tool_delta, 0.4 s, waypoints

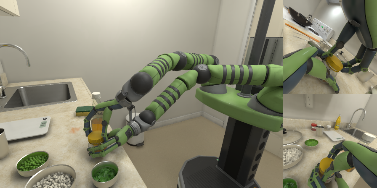R -148 341 486, -22 94 -28, -92 -10 39, 61, tips 16 6 146, 24 82 144, 6 81 144. L -171 386 493, -94 31 -14, -10 12 99, 66, tips 16 1 146, 23 -80 145, 7 -81 145. Camera 408, 1 34 94, 100 -2 0

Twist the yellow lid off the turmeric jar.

R503503501504502492486t499511502i499492499m500495499 L497501500502500499485t501479503i498519496m500511497
